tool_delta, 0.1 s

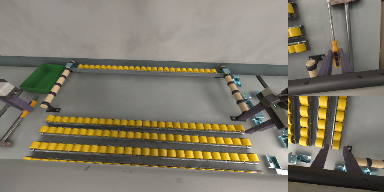R 428 451 177, 0 100 0, 6 0 100, 47. L -558 473 262, 2 100 -2, -100 2 7, 22. Base. Head 3 54. Camera 524, 0 81 58, 100 0 0

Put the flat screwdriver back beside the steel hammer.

R500500500 L500506527498499501479 B500500500 E501500
